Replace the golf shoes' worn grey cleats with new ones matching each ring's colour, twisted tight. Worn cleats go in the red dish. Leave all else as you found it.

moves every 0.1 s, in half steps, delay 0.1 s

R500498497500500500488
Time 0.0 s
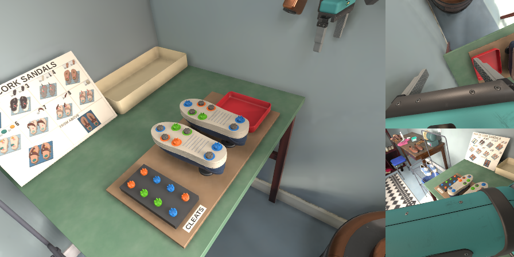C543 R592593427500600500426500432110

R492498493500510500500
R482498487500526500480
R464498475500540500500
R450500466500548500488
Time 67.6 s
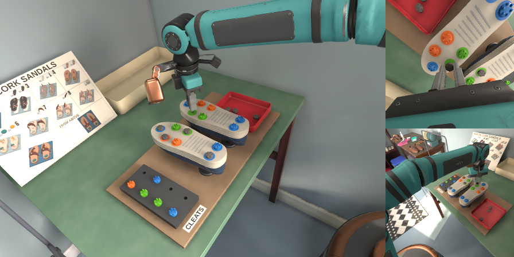C543 R486623402500600500535500406019

R574468574500528500500
R586480585500530500500
R588490588500530500500
R589502590502528499500
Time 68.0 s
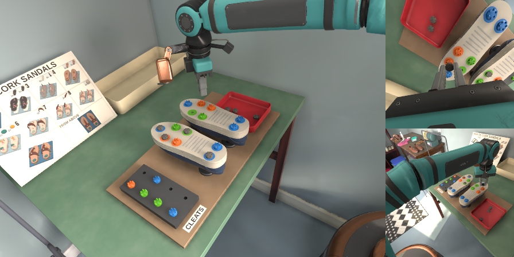C543 R499617415500600500517500402019

R588518588502528499500
R582540581502528499500
R572562571500530500500
R558586556500530500500
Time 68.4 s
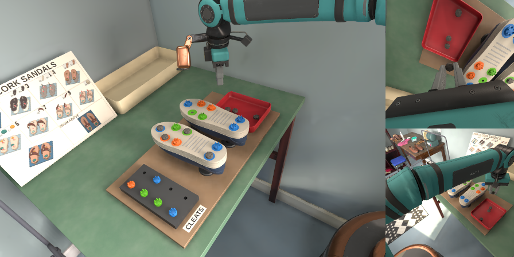C543 R513621429500600500500500400019

R542602540500528500500
R527606524502528499500
R516598513502526499500
R507582505502520499500
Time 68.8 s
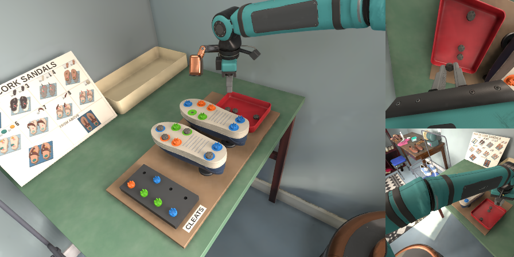C543 R520636436500600499485499401019

R503564500
R502542499
R500522497501500502510
R502508499501500502508
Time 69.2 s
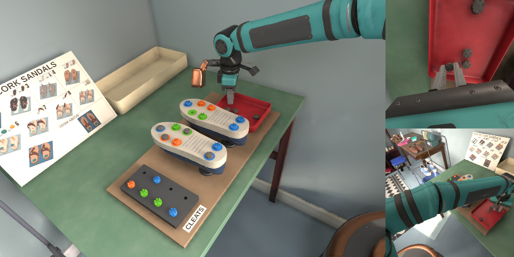C543 R521648437501600500477500403019

hold
R502498499
hold
hold
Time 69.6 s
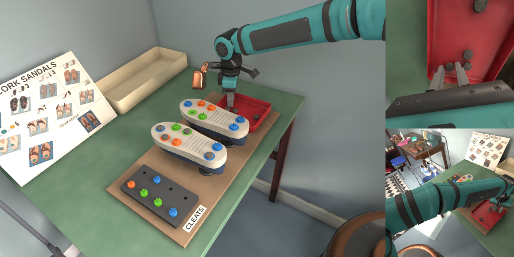C543 R520650437500600500477500403027

hold
hold
R499498498
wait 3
R502480499
R500458497
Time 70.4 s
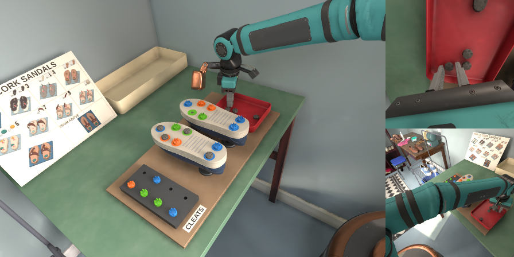C543 R520650437500600500477500403027

R498430494500496500500
R492412486500492500500
R479400468500490500500
R465396446500490500505
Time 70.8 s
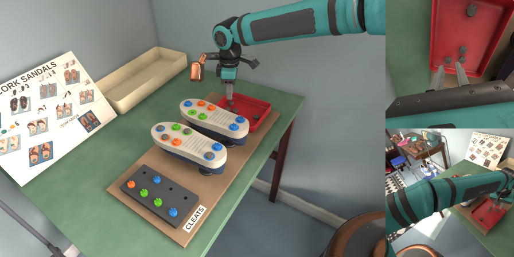C543 R519638435500600500479500402027

R449404423500488500500
R437418407500488500500
R429440398500488500500
R425454393498490501500
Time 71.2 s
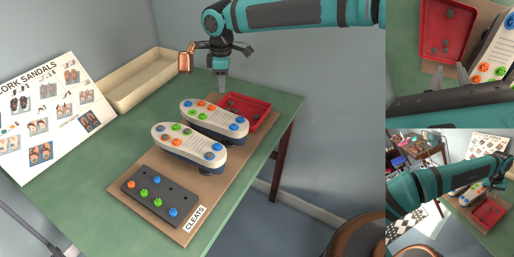C543 R510623423500600501486501401032

R424466389498490501500
R425474386498490501500
R422480383500488500500
R421486384500488500500
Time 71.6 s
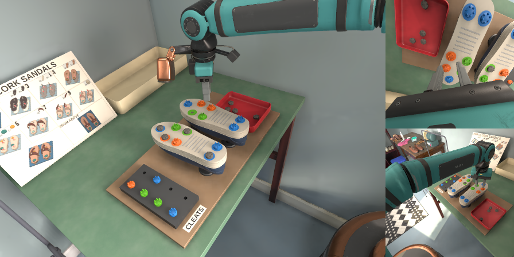C543 R497618404500600500492500400032

R421492384498488501500
R422496386498490501500
R422500386498490501500
R422504386498490501500
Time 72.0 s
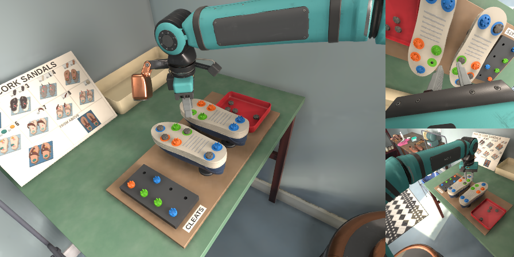C543 R483617385500600501499501400032

R422510386498488501500
R422514386498488501500
R423520387498490501500
R424528389498490501500
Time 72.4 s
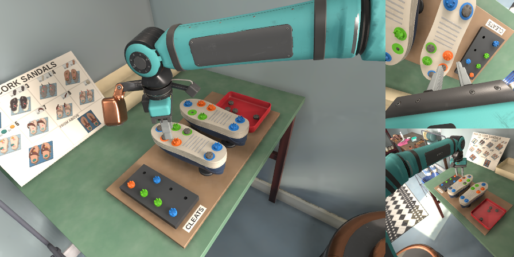C543 R469619365500600500506500400032

R427542392500490500500
R432552398500488500500
R442570414500488500500
R455580431498490501500
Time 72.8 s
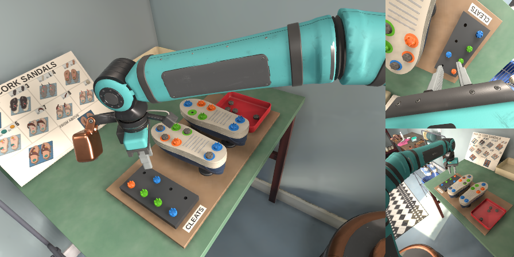C543 R457626347501600501512501401032

R472580456
R486570476498496501500
R497552490
R502532496
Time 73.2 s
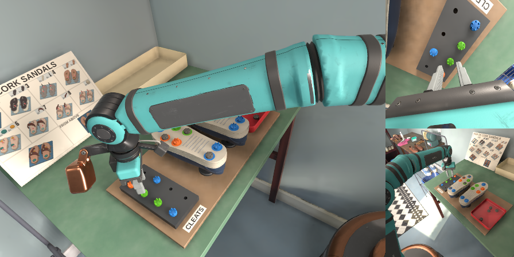C543 R451640340501600500516500401032

R502514499
hold
hold
hold
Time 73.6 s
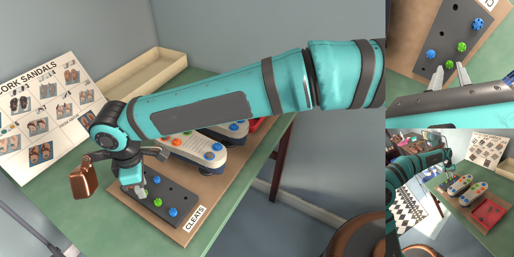C543 R451643339500600500516500401032

hold
hold
R503496500
R504496502
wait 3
R502508499
R502518499
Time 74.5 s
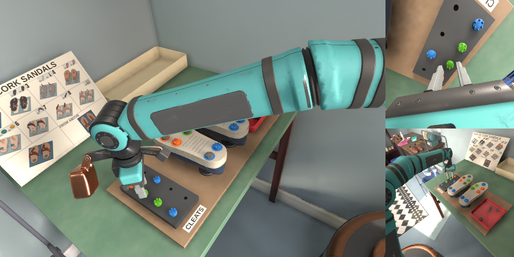C543 R452643340500600500516500401032

R502522499
R502518499
R502510499
hold
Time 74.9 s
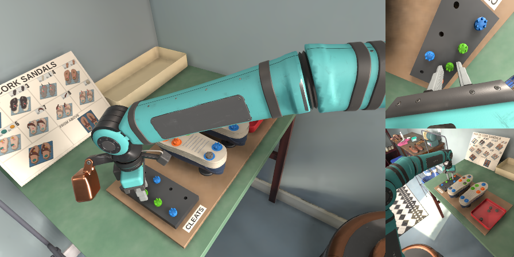C543 R451647339500600500516500401032

hold
R503496500500500500468
hold
hold
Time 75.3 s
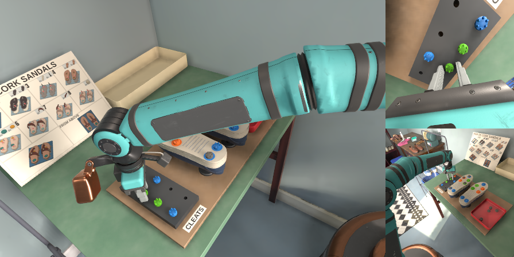C543 R451648339500600500516500401020

hold
hold
R503486500
R503470500
R502448503
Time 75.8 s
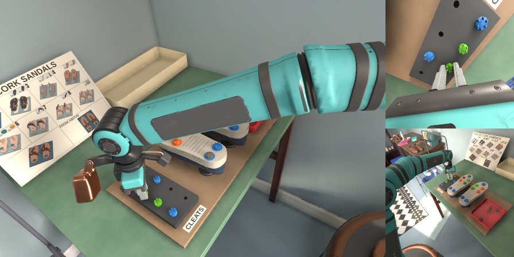C543 R451647339501600500516500401019

R504428505
R511408517500498500500
R521396532
R535398557
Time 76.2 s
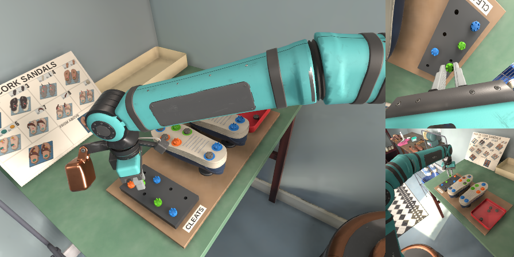C543 R452635341501600500517500401019

R545412576500498500500
R553432593
R558448602501496502500
R563468608
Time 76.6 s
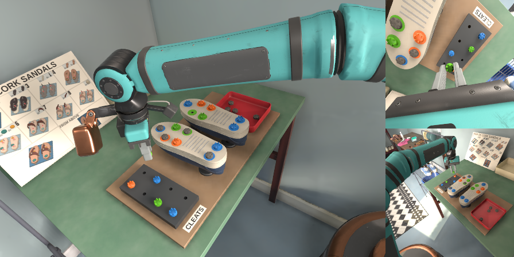C543 R459621354500600500518500402019

R566480611
R567490613500498500500
R565496614
R565500614502496499500
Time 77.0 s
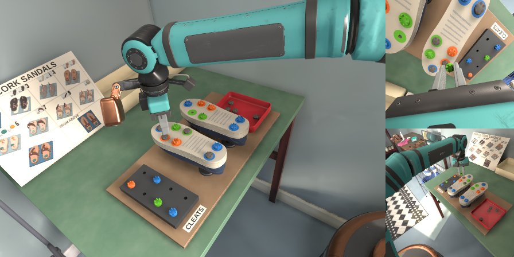C543 R471618375500600499520500402019

R566500611
R563504605
R557508598500498500500
R547516578
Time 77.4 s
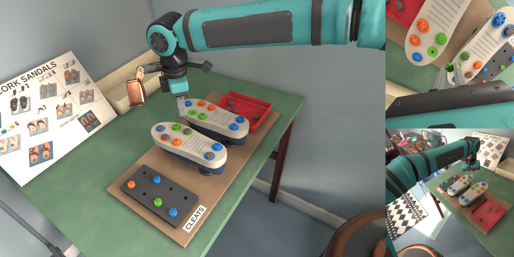C543 R480619391500600500521500402019

R535522557
R522522534
R510518515
R504510505
